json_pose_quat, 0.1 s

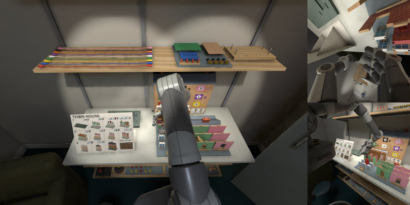R 596 -77 176, -14 65 -75, -69 -61 -40, 30, tips 0 -28 176, 30 25 178, 0 25 178, -30 25 178. Base. Camera 18 132 1009, 68 -21 -70, -30 -96 0
{"arm": {"position": [0.596, -0.077, 0.176], "rotation": [0.299, -0.876, 0.326, 0.190], "gripper": 0.030, "thumb": [0.000, -0.028, 0.176], "index": [0.030, 0.025, 0.178], "middle": [0.000, 0.025, 0.178], "ring": [-0.030, 0.025, 0.178]}, "base": [0.000, 0.000, 0.000]}

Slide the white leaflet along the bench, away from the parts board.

{"arm": {"position": [0.604, -0.064, 0.175], "rotation": [0.297, -0.842, 0.390, 0.225]}}
